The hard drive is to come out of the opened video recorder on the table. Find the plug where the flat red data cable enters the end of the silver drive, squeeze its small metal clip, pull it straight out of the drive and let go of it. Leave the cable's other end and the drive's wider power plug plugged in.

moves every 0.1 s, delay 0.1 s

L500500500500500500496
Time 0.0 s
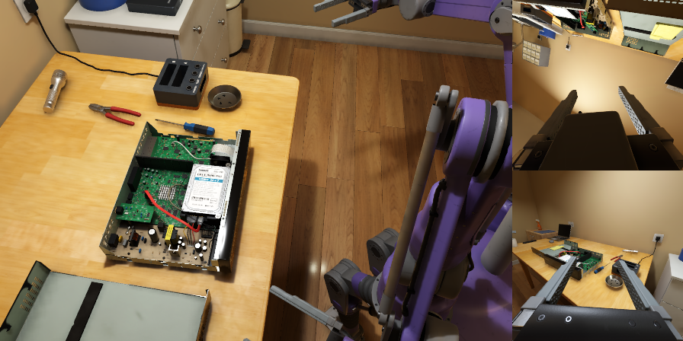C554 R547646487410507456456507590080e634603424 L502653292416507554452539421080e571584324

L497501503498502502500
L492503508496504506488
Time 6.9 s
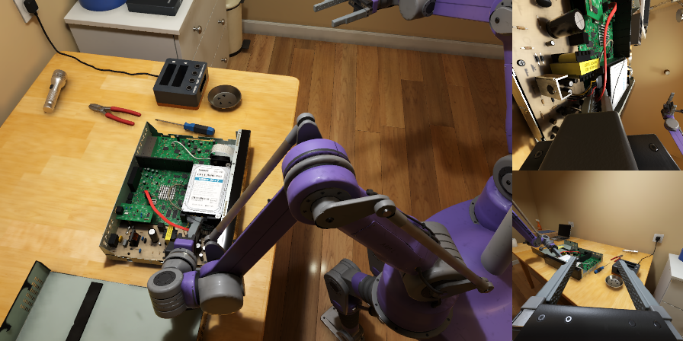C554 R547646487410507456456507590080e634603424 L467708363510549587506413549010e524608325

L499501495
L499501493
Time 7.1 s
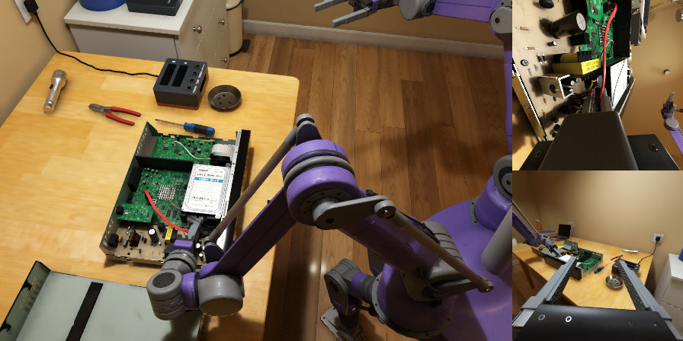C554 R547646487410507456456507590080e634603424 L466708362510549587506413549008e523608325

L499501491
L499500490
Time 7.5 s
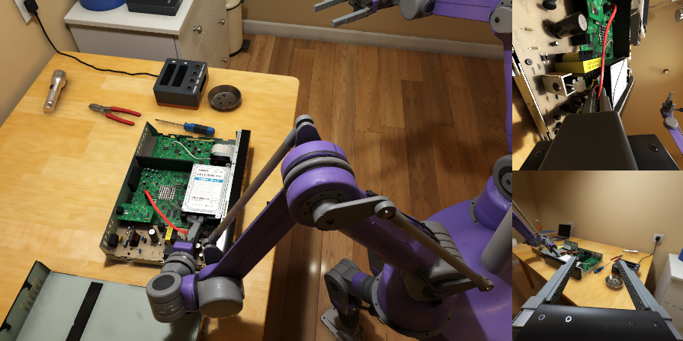C554 R547646487410507456456507590080e634603424 L466708361510549587506413548005e523608324

L499496491
L499495489499500500500
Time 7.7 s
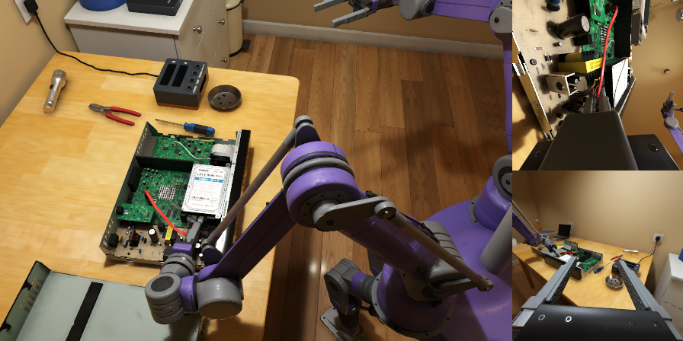C554 R547646487410507456456507590080e634603424 L466708360510549586506413549004e524608324

L500501499500500500500
hold
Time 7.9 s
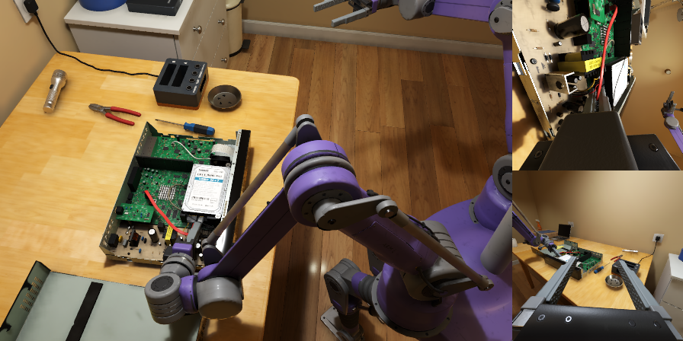C554 R547646487410507456456507590080e634603424 L466708360510550586506413549004e524608324

hold
hold
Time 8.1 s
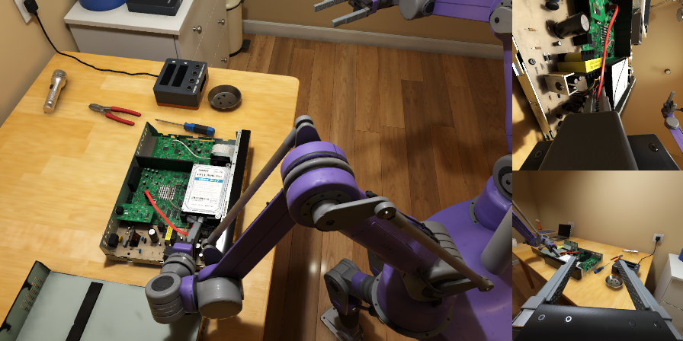C554 R547646487411507456456507590080e634603424 L466708361510549586506413549004e523608324

L499500497
hold
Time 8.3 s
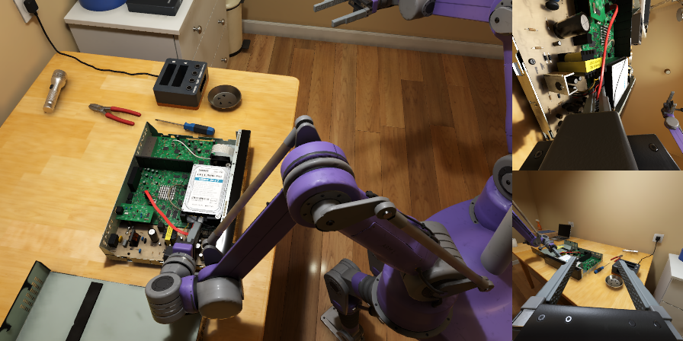C554 R547646487410507456456507590080e634603424 L466708361510549586506413549004e523608324

L500500500
hold
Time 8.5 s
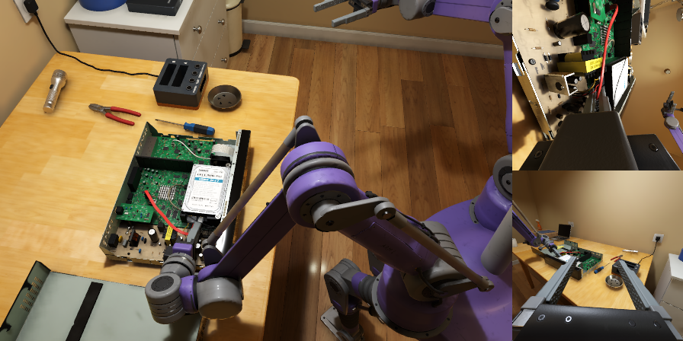C554 R547646487410507456456507590080e634603424 L466708361510549586506413549004e523608324

hold
L500500499500500500500
L500500499500500500507
hold
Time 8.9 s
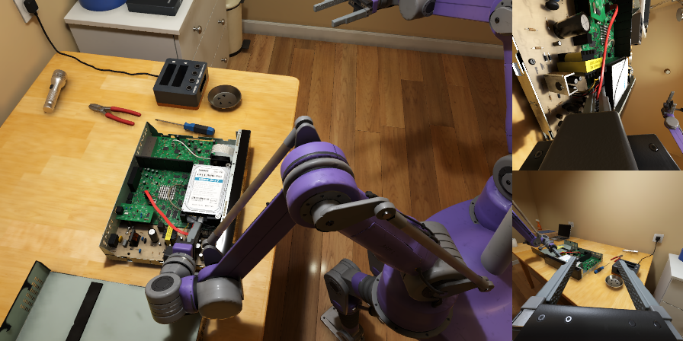C554 R547646487410507456456507590080e634603424 L466709361510549586506413549004e523608324

hold
hold
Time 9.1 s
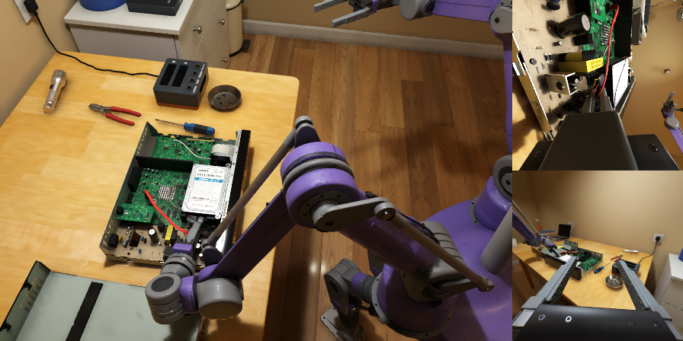C554 R547646487410507456456507590080e634603424 L466709360510549586506413549011e523608324

L500499500500500500505
hold
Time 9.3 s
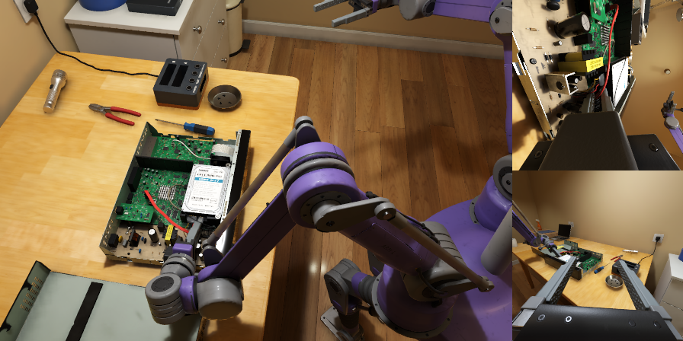C554 R547646487410507456456507590080e634603424 L466708360510549586506413549016e523608324

L499498499500500501500
hold
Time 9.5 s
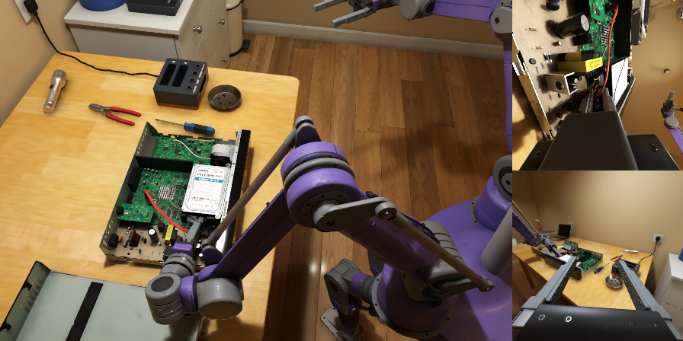C554 R547646487410507456456507590080e634603424 L466708360510549586506413549016e523608324

hold
L500500501
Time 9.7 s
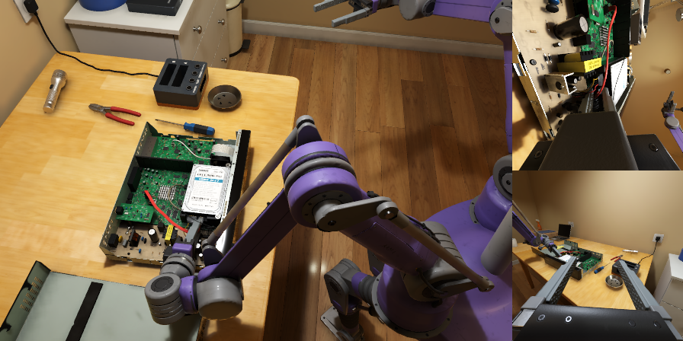C554 R547646487410507456456507590080e634603424 L466708360510549586507413549016e524608324

L501500504502501501500
L501500507505502502500
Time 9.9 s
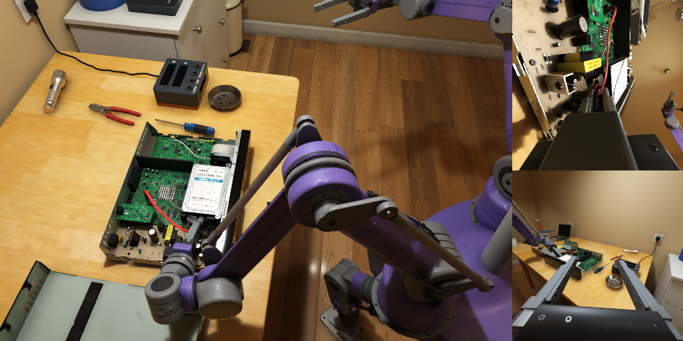C554 R547646487410507456456507590080e634603424 L466708360510549587507413549016e524608324

L501502507505503503500
L501502506505502503500
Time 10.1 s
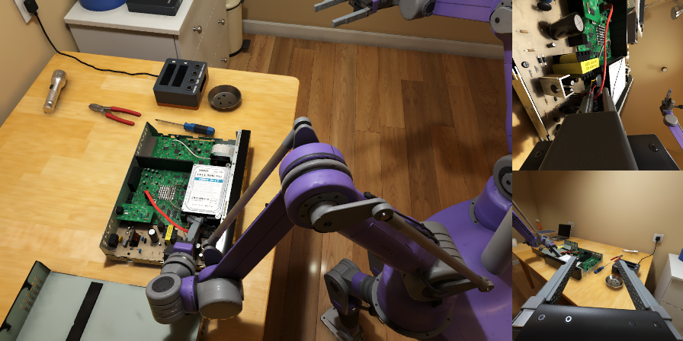C554 R547646487410507456456507590080e634603424 L466708362511546588510411545016e523609324

L501502506
L501502504
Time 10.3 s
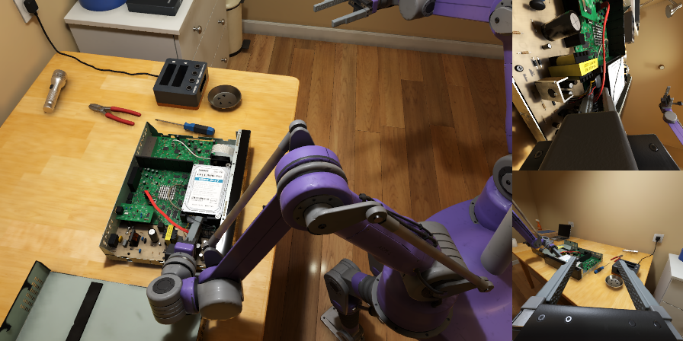C554 R547646487410507456456507590080e634603424 L467708363511543590512410542016e521610324

hold
hold
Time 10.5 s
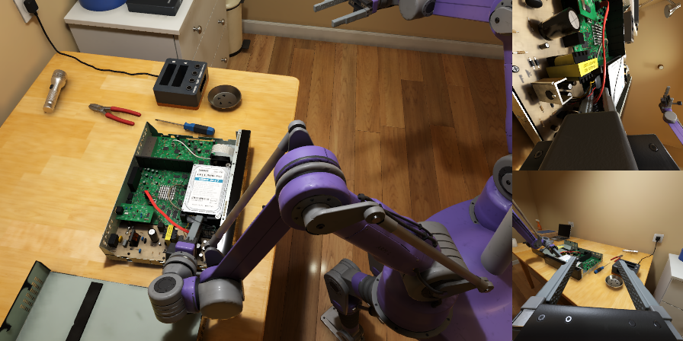C554 R547646487410507456456507590080e634603424 L467709364511543590512410542016e521611324

L500500500500500500484
hold
hold
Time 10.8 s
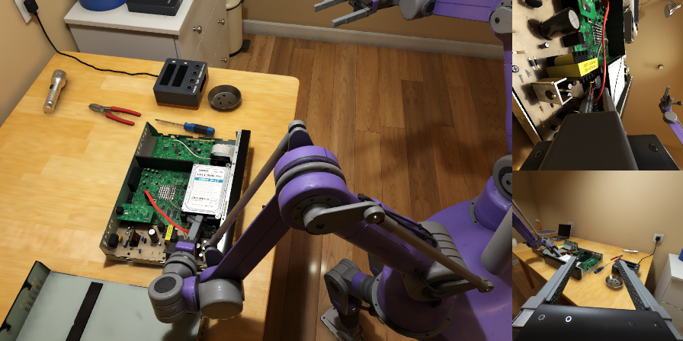C554 R547646487410507456456507590080e634603424 L467709364511543590512410542016e521611324

hold
hold
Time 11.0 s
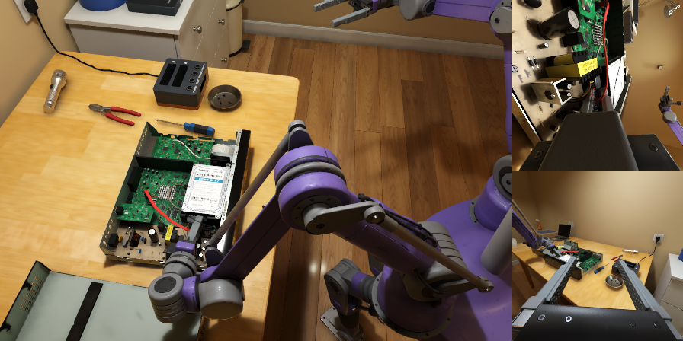C554 R547646487410507456456507590080e634603424 L467709364511543590512410541012e521611324

hold
hold
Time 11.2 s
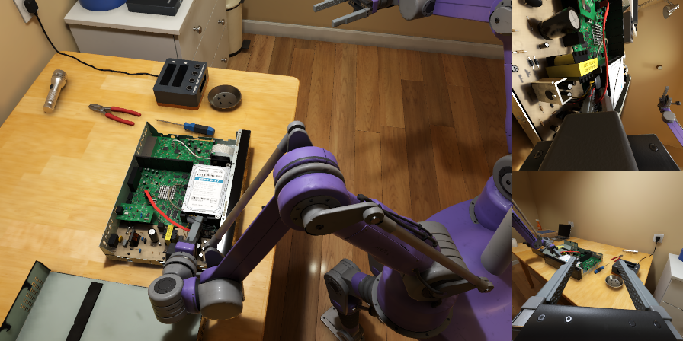C554 R547646487410507456456507590080e634603424 L467709364511542590512409541011e521611324

L499502499
L499502498
L499502496
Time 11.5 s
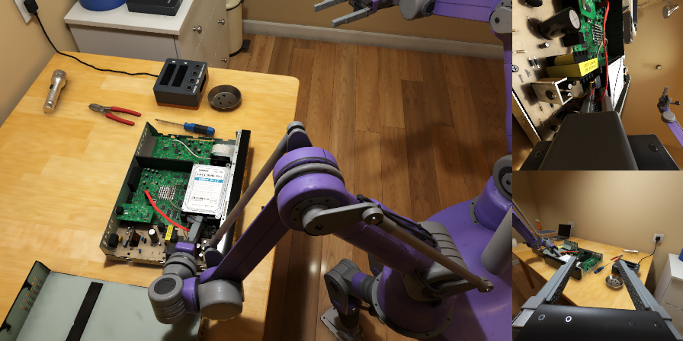C554 R547646487410507456456507590080e634603424 L467709364511542590511409541011e520611324

L499502495
L499503494
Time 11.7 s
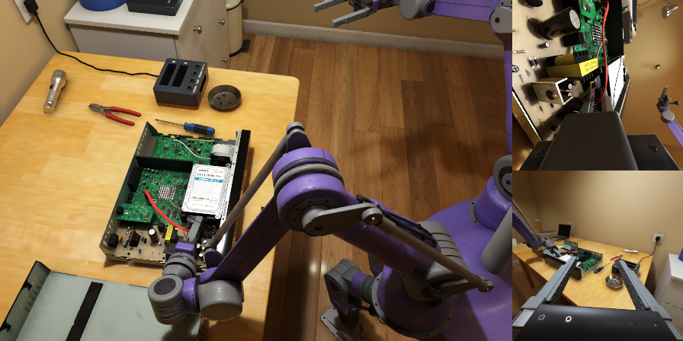C554 R547646487410507456456507590080e634603424 L467709364511541590512409540010e520611324

L499503493
L499503492
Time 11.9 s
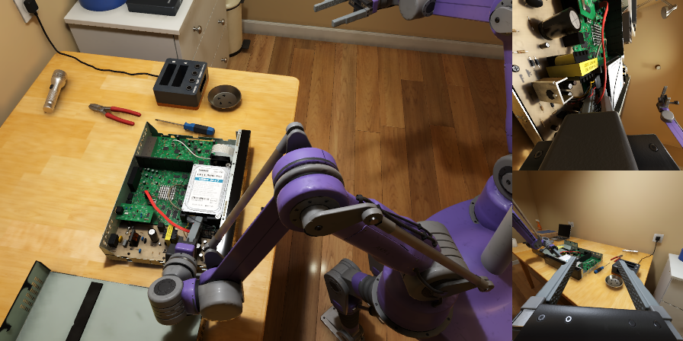C554 R547646487410507456456507590080e634603424 L467708364511541591512409540009e520612324

L499503492
L499503493
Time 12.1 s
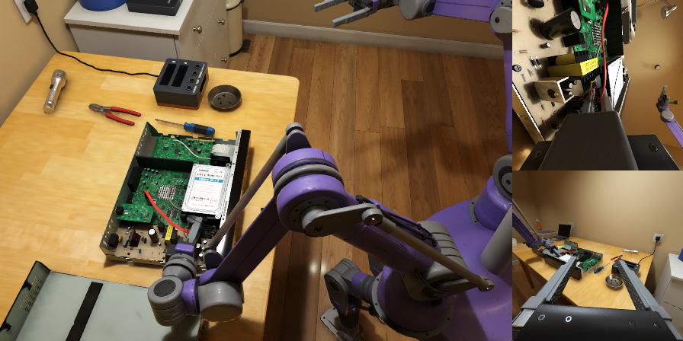C554 R547646487410507456456507590080e634603424 L467708363511541591512409540009e520612324

hold
hold
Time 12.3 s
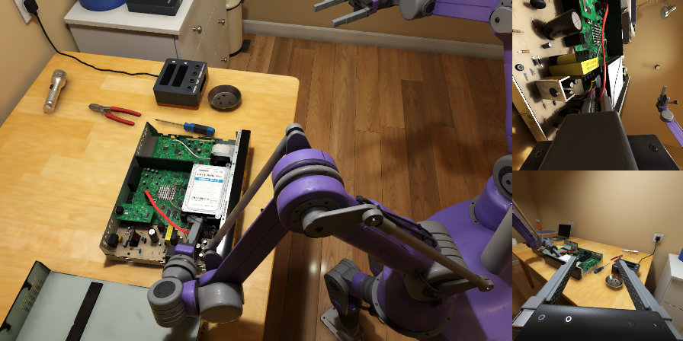C554 R547646487410507456456507590080e634603424 L467708363511541591512409540009e520612323

hold
L498502492496500500500
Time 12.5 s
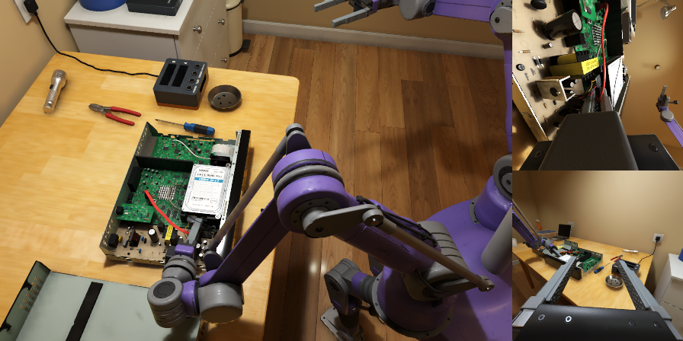C554 R547646487410507456456507590080e634603424 L467708363511541591512409540009e520612323

L498500489494500499500
L498498487494499498500
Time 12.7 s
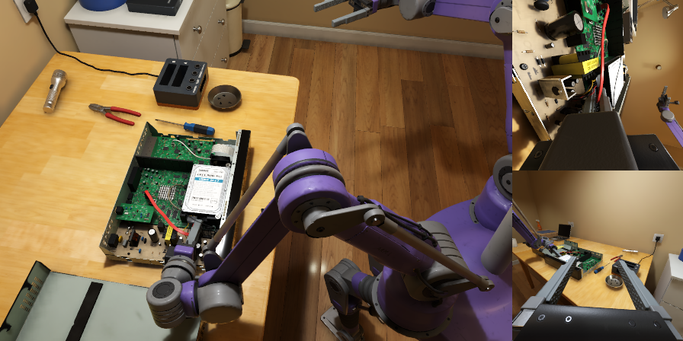C554 R547646487410507456456507590080e634603424 L466708361511543590511410542006e520611323

L499496491494498498500
L499495493495498498500
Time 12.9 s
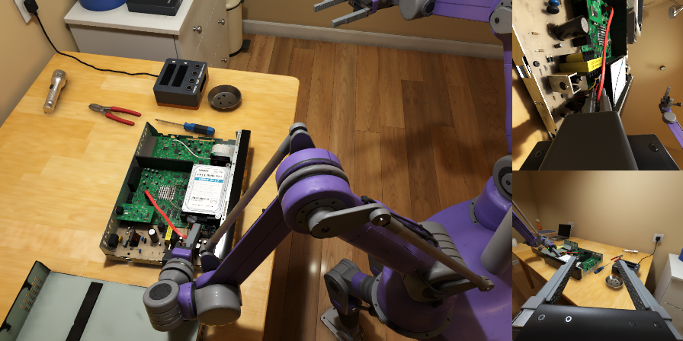C554 R547646487410507456456507590080e634603424 L466708359511546588509411545006e522610323

L499495493496499498500
hold
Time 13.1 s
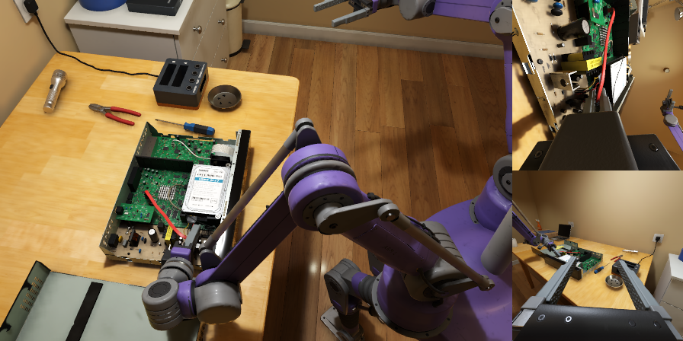C554 R547646487410507456456507590080e634603424 L466707357511549586507413549006e524608323

L499499498500499499500
L500500500
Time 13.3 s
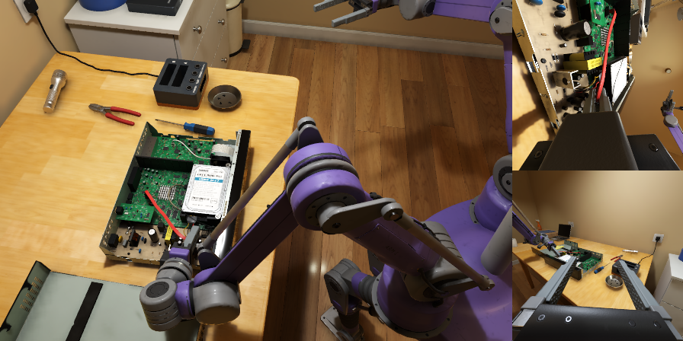C554 R547646487410507456456507590080e634603424 L466706356511550586506414550006e524607323

hold
L500500500500500500512
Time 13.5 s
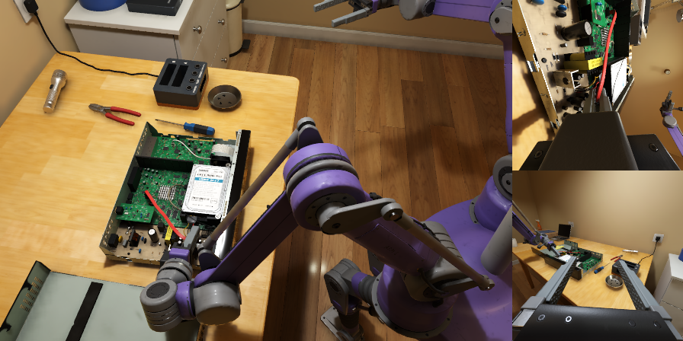C554 R547646487410507456456507590080e634603424 L466706356511550586506413550006e524607323

L500500500
hold
